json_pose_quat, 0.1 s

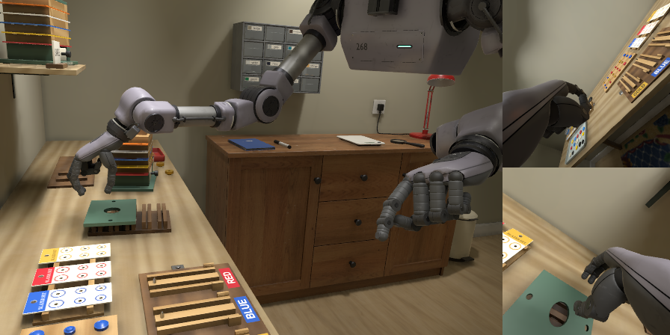R 690 -305 90, 0 0 -100, 92 -39 0, 42, tips 15 19 124, 23 75 125, 5 75 125, -11 40 66, -27 38 60. L 472 388 186, 43 30 -85, -90 25 -36, 0, tips 32 -78 94, 26 -110 121, 5 -40 64, -11 -38 59, -27 -36 54. Base. Camera 927 622 396, -58 -77 -26, -81 59 5
{"right": {"position": [0.690, -0.305, 0.090], "rotation": [0.002, -0.833, -0.553, -0.001], "gripper": 0.042, "thumb": [0.015, 0.019, 0.124], "index": [0.023, 0.075, 0.125], "middle": [0.005, 0.075, 0.125], "ring": [-0.011, 0.040, 0.066], "little": [-0.027, 0.038, 0.060]}, "left": {"position": [0.472, 0.388, 0.186], "rotation": [0.270, -0.610, 0.745, -0.020], "gripper": 0.000, "thumb": [0.032, -0.078, 0.094], "index": [0.026, -0.110, 0.121], "middle": [0.005, -0.040, 0.064], "ring": [-0.011, -0.038, 0.059], "little": [-0.027, -0.036, 0.054]}, "base": [0.000, 0.000, 0.000]}

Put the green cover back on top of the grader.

{"right": {"position": [0.695, -0.294, 0.074], "rotation": [0.001, -0.833, -0.553, -0.002], "thumb": [0.015, 0.018, 0.124]}, "left": {"position": [0.472, 0.388, 0.185], "rotation": [0.269, -0.610, 0.745, -0.021], "index": [0.027, -0.110, 0.121], "middle": [0.005, -0.040, 0.065]}}
